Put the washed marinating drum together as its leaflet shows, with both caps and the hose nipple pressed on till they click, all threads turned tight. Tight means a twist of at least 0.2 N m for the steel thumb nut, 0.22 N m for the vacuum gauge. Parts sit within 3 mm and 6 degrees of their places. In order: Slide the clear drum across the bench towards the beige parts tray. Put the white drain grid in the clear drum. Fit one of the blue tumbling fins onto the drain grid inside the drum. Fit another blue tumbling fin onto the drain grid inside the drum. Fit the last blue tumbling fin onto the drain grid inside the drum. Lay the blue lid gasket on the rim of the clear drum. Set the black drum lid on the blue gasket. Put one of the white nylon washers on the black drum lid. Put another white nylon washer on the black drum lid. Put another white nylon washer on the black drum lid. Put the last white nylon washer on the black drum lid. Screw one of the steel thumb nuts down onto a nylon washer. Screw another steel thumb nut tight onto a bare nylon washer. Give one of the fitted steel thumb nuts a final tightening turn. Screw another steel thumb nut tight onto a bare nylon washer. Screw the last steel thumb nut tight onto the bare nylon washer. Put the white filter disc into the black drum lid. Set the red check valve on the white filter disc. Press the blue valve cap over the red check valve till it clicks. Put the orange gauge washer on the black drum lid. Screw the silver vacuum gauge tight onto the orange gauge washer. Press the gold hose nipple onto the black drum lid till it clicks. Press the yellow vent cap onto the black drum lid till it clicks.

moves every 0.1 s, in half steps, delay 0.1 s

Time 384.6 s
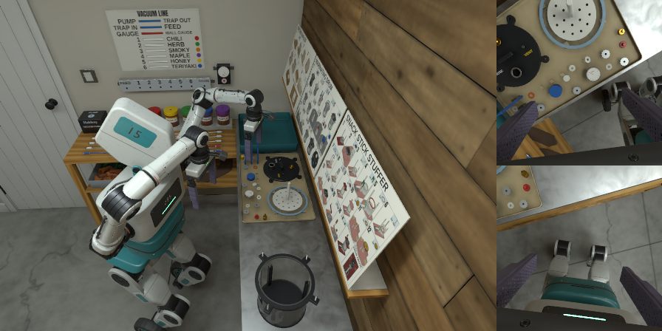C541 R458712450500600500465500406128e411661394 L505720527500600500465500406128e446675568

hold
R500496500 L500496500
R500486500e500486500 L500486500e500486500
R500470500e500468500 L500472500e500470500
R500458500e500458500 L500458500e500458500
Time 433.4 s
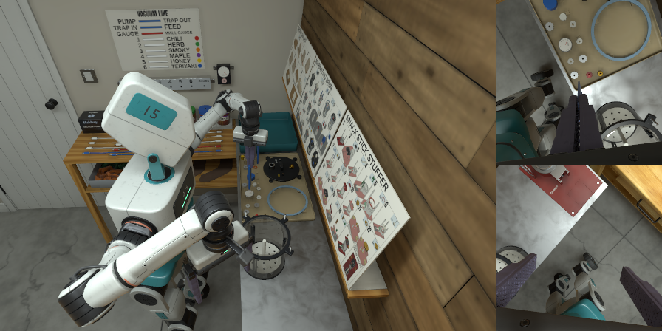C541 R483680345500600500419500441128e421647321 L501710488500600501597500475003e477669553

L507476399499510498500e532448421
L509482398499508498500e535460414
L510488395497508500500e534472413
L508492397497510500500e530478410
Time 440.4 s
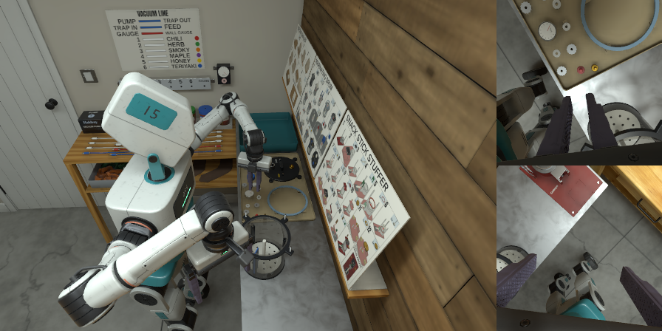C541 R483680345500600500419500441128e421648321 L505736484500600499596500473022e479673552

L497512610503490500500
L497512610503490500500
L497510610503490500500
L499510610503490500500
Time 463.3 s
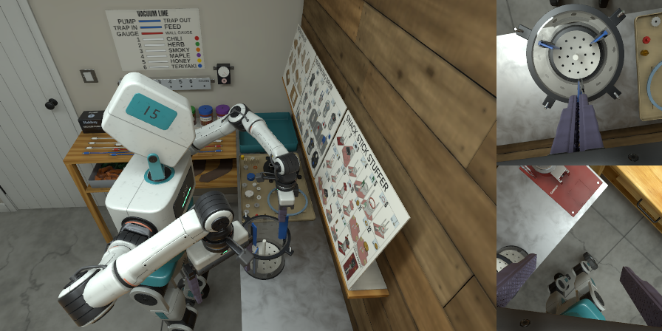C541 R483680345500600500419500441128e421648321 L529723429500600500496500600003e493654494

L500508500
L501512502
L501510502
L500500500
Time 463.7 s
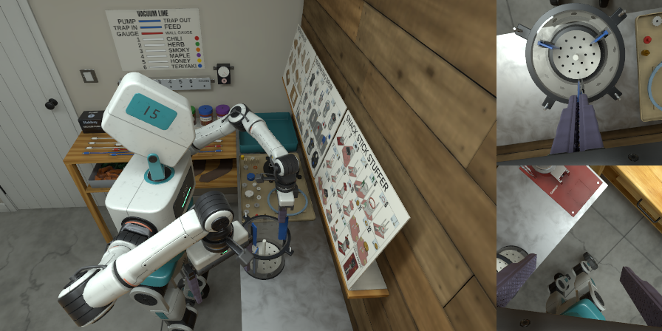C541 R483680345500600500419500441128e421648321 L529724429500600500496500600003e493655495

hold
hold
hold
hold
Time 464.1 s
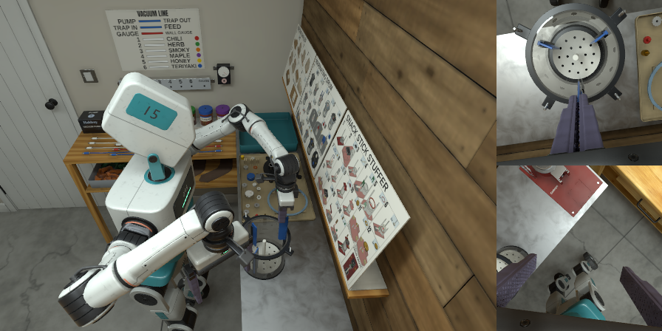C541 R483680345500600500419500441128e421648321 L529724429500600500496500600003e493655495

hold
L501498502
L501494502
L501494502
hold
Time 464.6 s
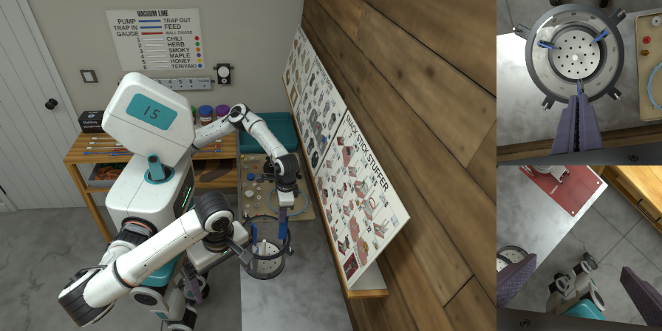C541 R483680345500600500419500441128e421648321 L529723429500600500496500600003e493655495

hold
hold
L500504500
L500508500
L500512500
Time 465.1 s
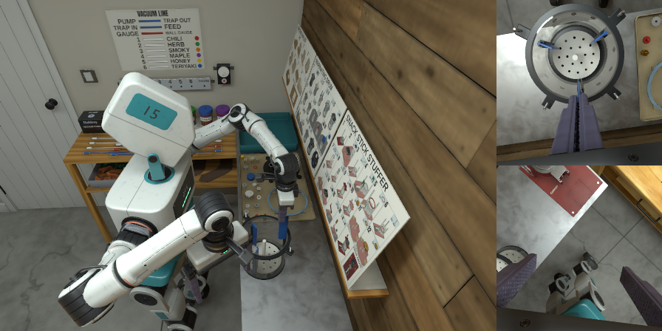C541 R483680345500600500419500441128e421648321 L529723429500600500496500600003e493655495

L500510500
L500506500
hold
hold
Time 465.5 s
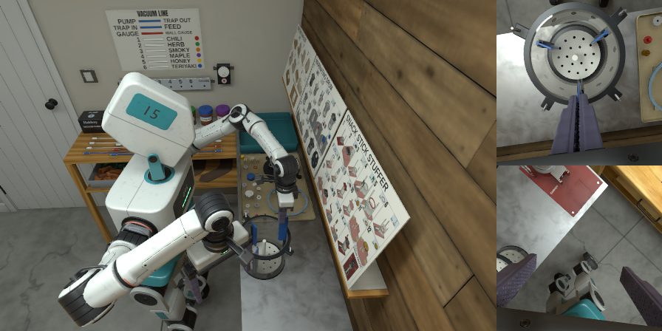C541 R483680345500600500419500441128e421648321 L529725429500600500496500600003e493655495

L500526500
L500554500
L501568502
L503568500
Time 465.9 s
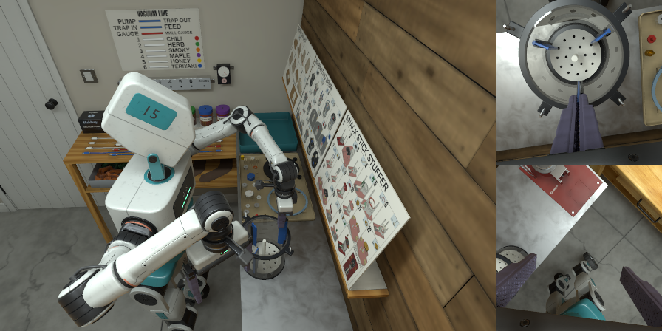C541 R483680345500600500419500441128e421648321 L529733429500600500496500600003e495657495

L500570500
L500566500
L500554500
L500538500
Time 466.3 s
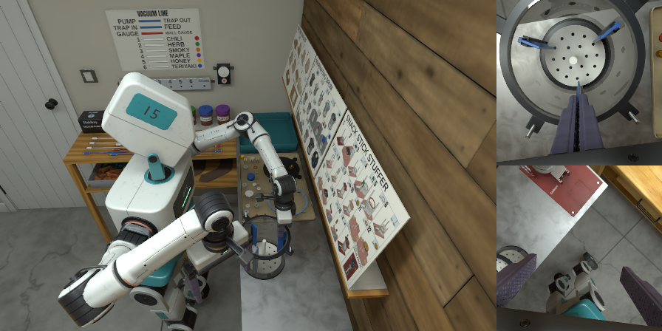C541 R483680345500600500419500441128e421648321 L529748429500600500496500600003e498663495

L500526500
L500518500
L500508500
hold
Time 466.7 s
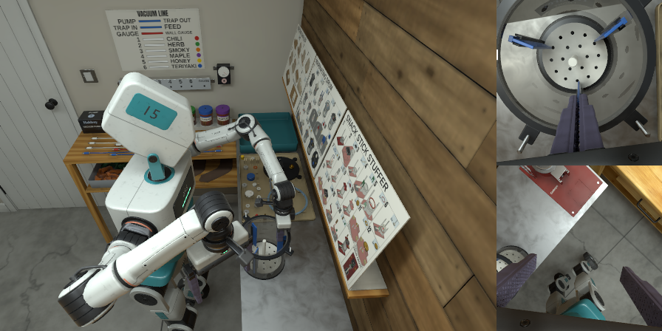C541 R483680345500600500419500441128e421648321 L529753429500600500496500600003e499666495

hold
L500500500500500500513
hold
hold
hold
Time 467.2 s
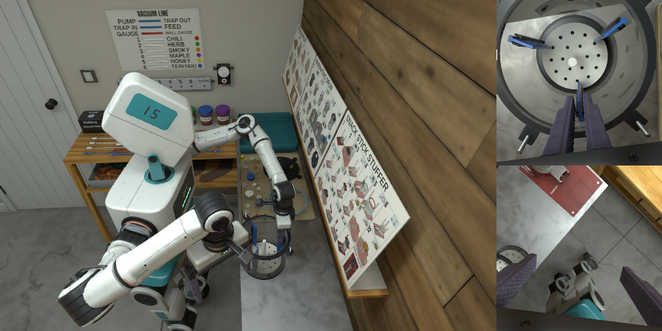C541 R483680345500600500419500441128e421648321 L529753429500600500496500600016e499666495

hold
hold
L500470500
L500440500
L499424506500504500500
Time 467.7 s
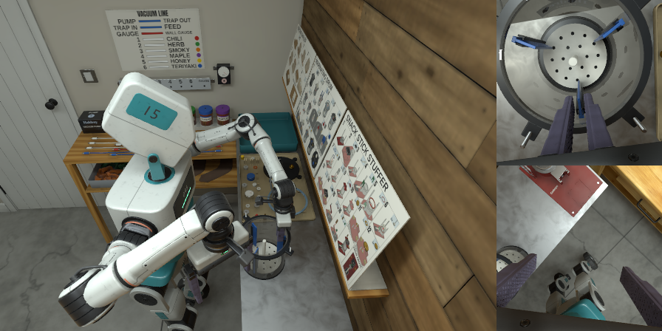C541 R484680345500600500419500441128e421648321 L529749429500600500496500600016e499665495

L498426518501510502506
L497448551501528502500e486474546
L494472582500546500500
L493490601500554500500
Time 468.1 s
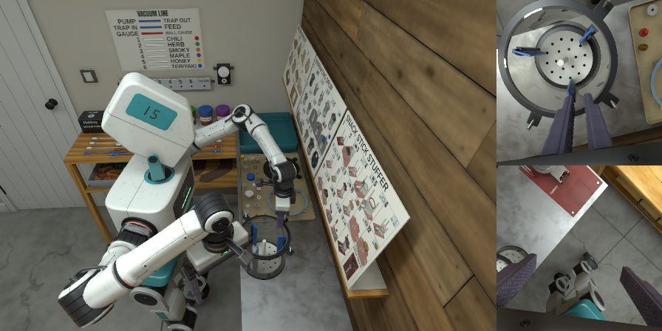C541 R483680345500600500419500441128e421648321 L528735437500600500512499599016e496659501

L492502603501558502500
L491518602501558502500
L491532599501556502500
L492542593501552502500
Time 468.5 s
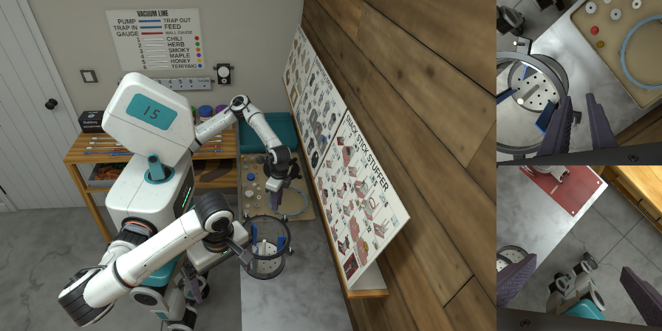C541 R483680345500600500419500441128e421648321 L527737460500600500553500585022e493661523

L493550591501550502500e477532575
L492558586501548502500e473534570
L493564581501546502500e475540562
L495568579500546500500e473544558
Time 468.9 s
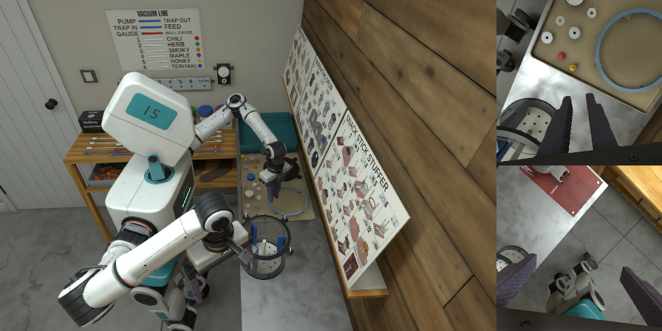C541 R483680345500600500419500441128e421647321 L525749479500600500581500559022e487669541

L495570577500544500500e470542555
L494572575502542499500
L493570573502542499500
L494564568500538500500
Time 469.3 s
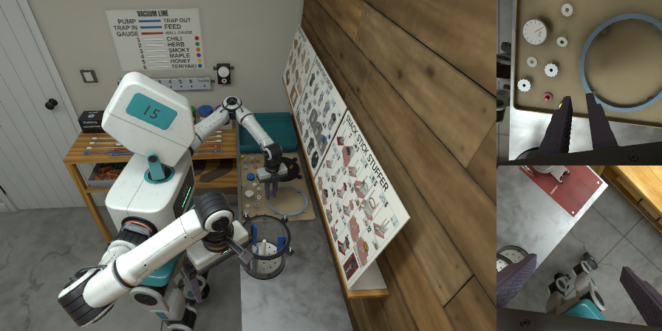C541 R483680345500600500419500441128e421647321 L524765496500600500596500529022e481678553

L495556559501532502500
L498540543502524499500
L498526528502516499500
L498514514500508500500
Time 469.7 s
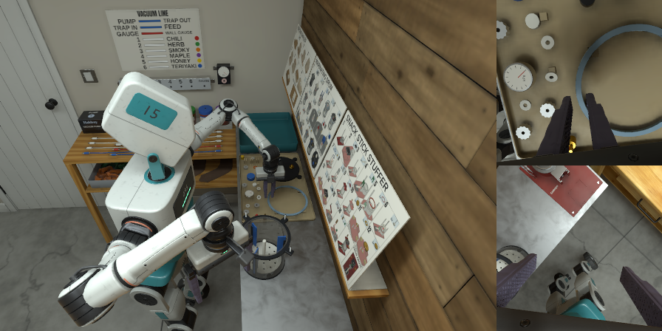C541 R483680345500600500419500441128e421647321 L523776508500600500600500507022e475685560

hold
hold
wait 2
L502518499
L502538499e508520497
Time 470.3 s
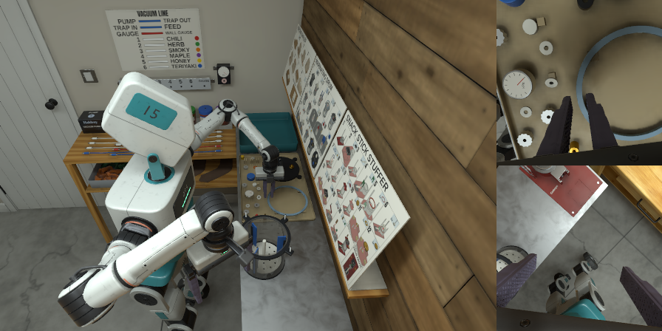C541 R483680345500600500419500441128e421647321 L523777509500600500600500505022e474686561

L502540499
L502532499
L499518498
hold
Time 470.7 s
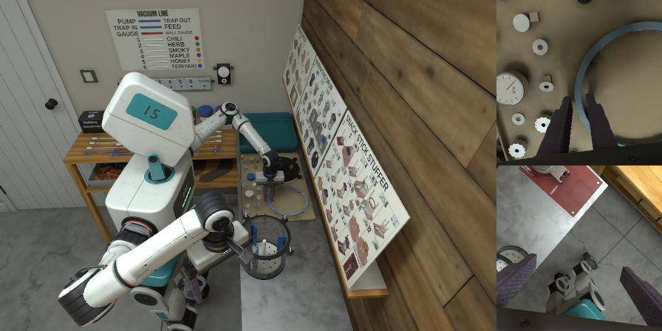C541 R483680345500600500419500441128e421647321 L523785509500600500600500505022e476690560

hold
L500500500500500500478
hold
hold
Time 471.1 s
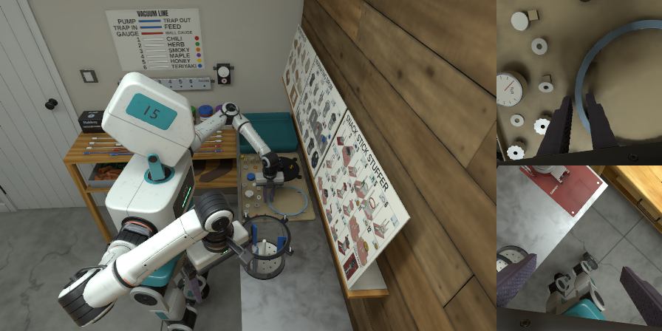C541 R483680345500600500419500441128e421647321 L523785508500600500600500505022e476690560

hold
hold
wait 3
L500470500
L499438498
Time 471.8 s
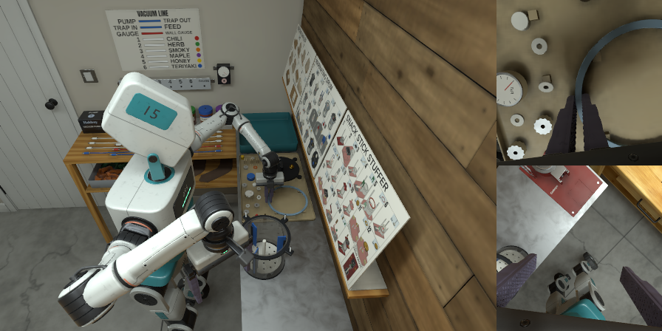C541 R483680345500600500419500441128e421647321 L523785509500600500600500505009e476690560

L495418486
L489412474
L483410458
L479410446e513460481
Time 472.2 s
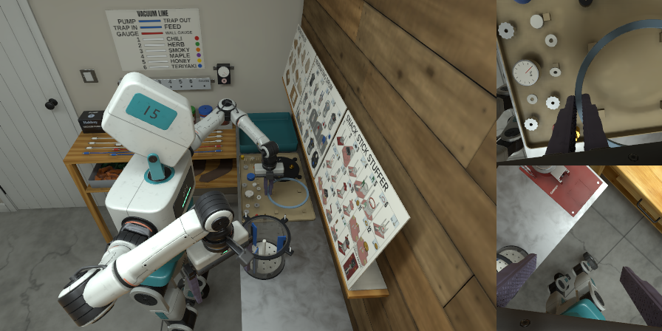C541 R483680345500600500419500441128e421647321 L521766504501600500600499505009e474686561

L476412441e516456477
L476414441e516458474
L475418437e520456466
L473422431
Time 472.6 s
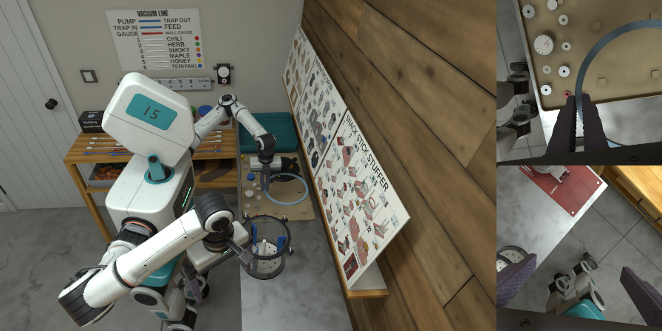C541 R483680345500600500419500441128e421648321 L516747492501600500600499505009e477677557

L469432424
L466442417
L464456408
L462466404e528456429
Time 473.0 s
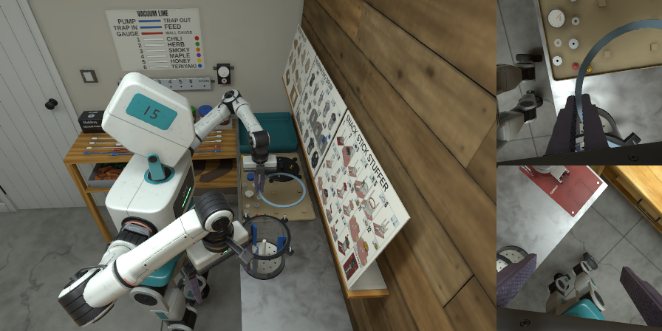C541 R483680345500600500419500441128e421648321 L509732474500600501600500505009e482667546

L461478403e525458424
L460488401e525466417
L460496398e524474412
L460500398e519478409
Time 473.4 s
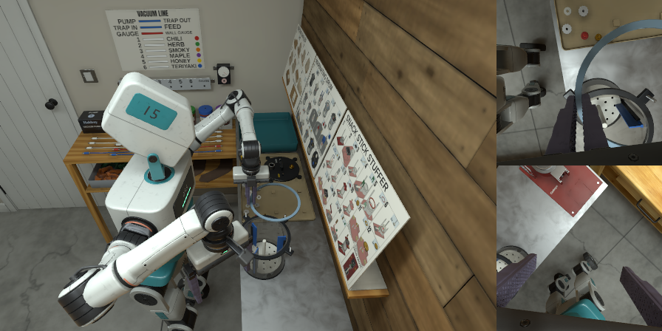C541 R483680345500600500419500441128e421647321 L500728452500600501600500505009e489658528

L459502400498502501500e513482408
L463508406
L473534431
L484556460
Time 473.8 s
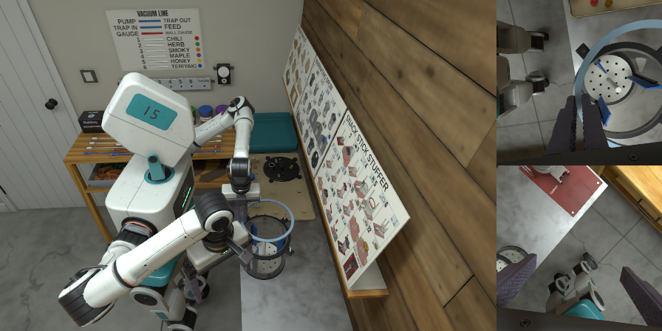C541 R483680345500600500419500441128e421648321 L491730431500600501600500504009e492654507

L493554483497500500500
L498540497
L500522500
hold
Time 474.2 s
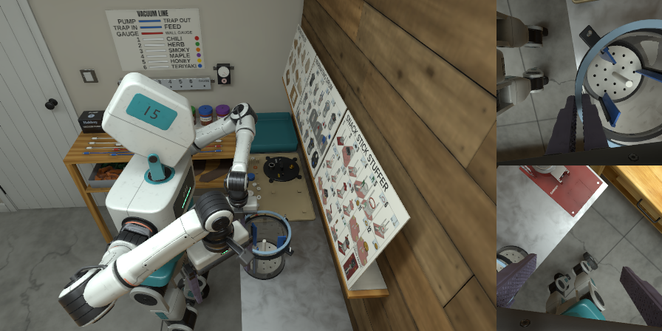C541 R483680345500600500419500441128e421648321 L490740427500600500600500504009e495657501

hold
hold
L501506502
L501512502
hold
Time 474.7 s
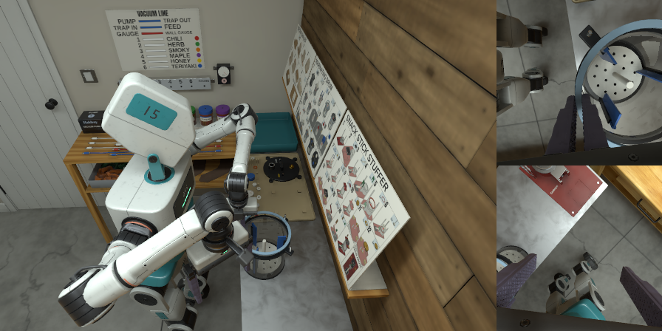C541 R483680345500600500419500441128e421648321 L490742428500600500600500504009e495658501

L500502500
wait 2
L500502500
L500506500
L499508498
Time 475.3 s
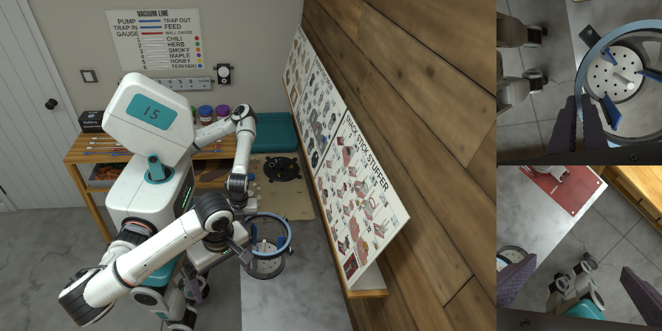C541 R483680345500600500419500441128e421648321 L490743428500600500600500504009e495659501

L499508498
L500508500
L500510500
L500510500
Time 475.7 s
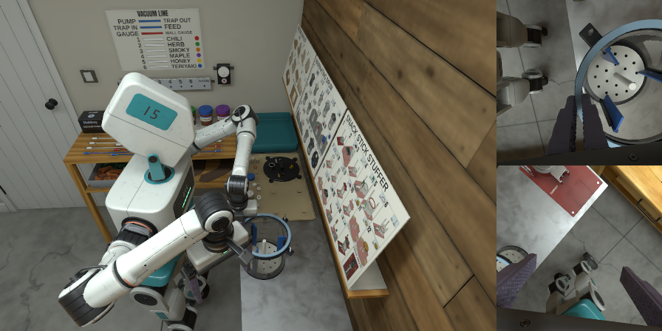C541 R483680345500600500419500441128e421648321 L490744427500600500600500504009e496659500

L500508500
L500510500
L500500500
hold
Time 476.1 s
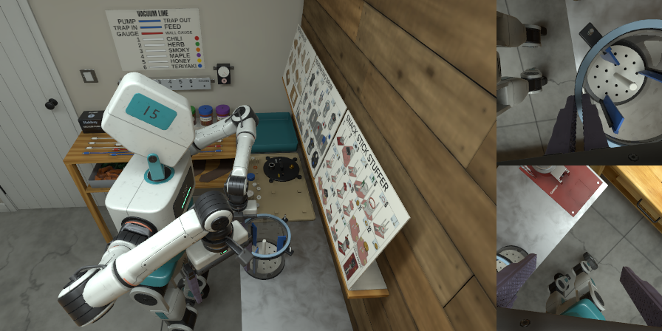C541 R483680345500600500419500441128e421648321 L490745427500600500600500504009e496660500

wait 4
L500500500500500500513
hold
hold
hold
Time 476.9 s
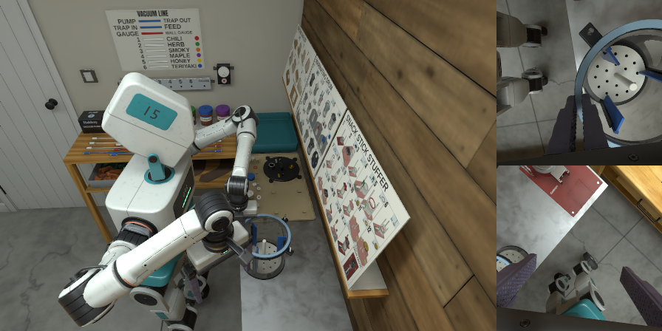C541 R483680345500600500419500441128e421648321 L490745427500600500600500504009e496660500

hold
hold
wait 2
L500470500
L503442505500502500540
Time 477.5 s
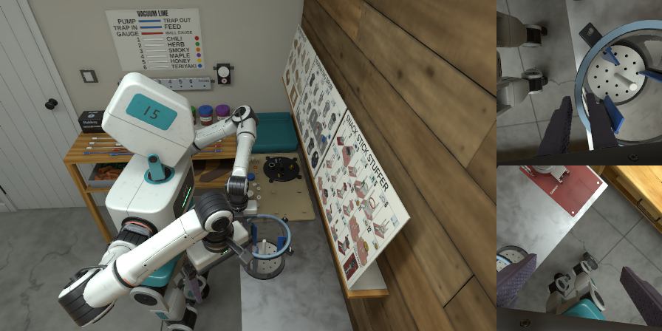C541 R483680345500600500419500441128e421648321 L490745427500600500600500504022e496660500

L514444534500510497540
L527464569501522494540
L536484592503528493540
L539496600503530493540
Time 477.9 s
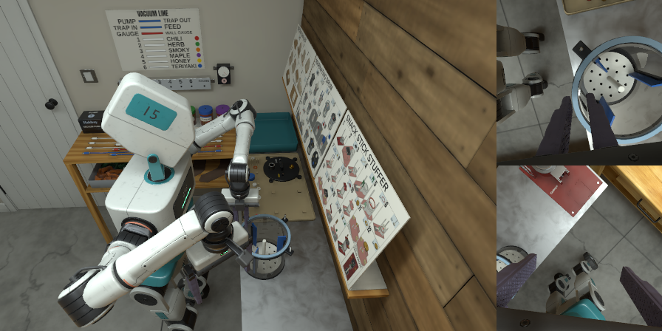C541 R483680345500600500419500441128e421648321 L493734435502600500600498496022e494657509

L538502603504532492537e478518601
L539506604503534490500e470522600
L539510604504532492500e465530596
L539514604506532491500e462538588
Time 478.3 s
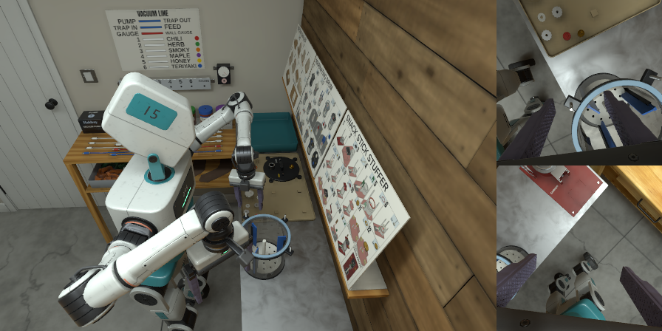C541 R483680345500600500419500441128e421648321 L502734458509600500595492471074e489661532

L540520602508532490500e458542583
L539524600506530491500e452544578
L539526600507530493500
L539530600509530491500
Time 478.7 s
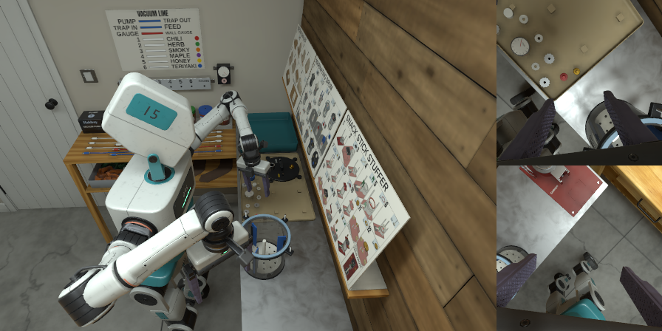C541 R483680345500600500419500441128e421648321 L510739480516599500585487449074e479671552

L539534600509530491500
L537534598509530491500
L539534597509530491500
L539536597509530491500
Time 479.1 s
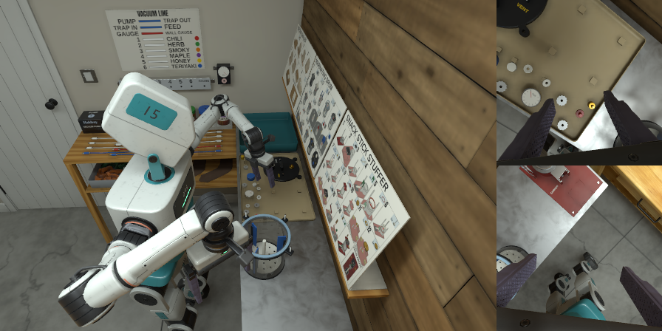C541 R483680345500600500419500441128e421648321 L519746502522598501570485430074e465683566

L539536597510530490500
L537534598510528490500
L537534598510528490500
L539536597511530492500
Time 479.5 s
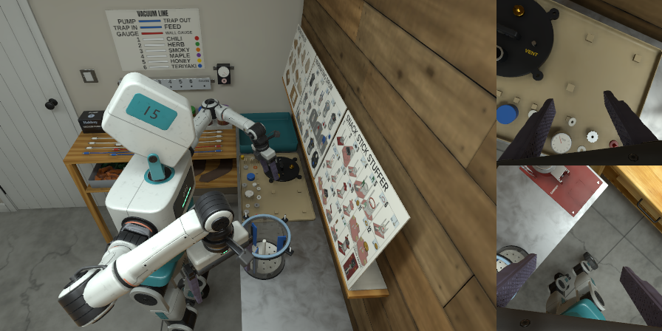C541 R483680345500600500419500441128e421648321 L527754524528596501551486415074e452692573

L538536596511530492500
L537534598513528491500
L537534598513528491500
L538534596513528491500
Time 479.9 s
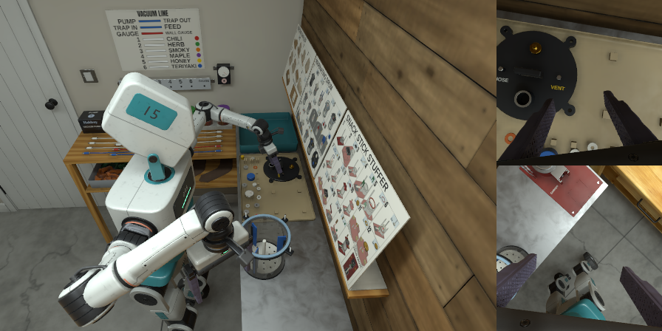C541 R483680345500600500419500441128e421648321 L536762546534594502530491405074e444697576

L535530588510526490500
L531526576510522493500
L523520557510516493500
L516512537507512495500
